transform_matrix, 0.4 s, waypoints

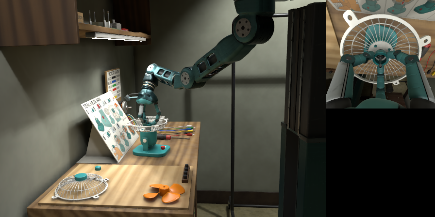R 464 -376 146, 0 0 -100, -54 -84 0, 35, tips 0 -26 152, 23 13 152, -21 12 152. Base. Camera 383 1102 495, 1 -98 -19, -100 0 -3
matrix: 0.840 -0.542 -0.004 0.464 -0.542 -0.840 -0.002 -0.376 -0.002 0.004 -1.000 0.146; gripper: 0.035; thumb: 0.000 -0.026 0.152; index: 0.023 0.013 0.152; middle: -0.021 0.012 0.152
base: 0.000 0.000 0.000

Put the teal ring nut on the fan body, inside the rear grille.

matrix: 0.893 -0.451 -0.004 0.463 -0.451 -0.893 -0.002 -0.375 -0.003 0.004 -1.000 0.143; gripper: 0.020; thumb: 0.000 -0.016 0.148; index: 0.011 0.004 0.147; middle: -0.008 0.003 0.146
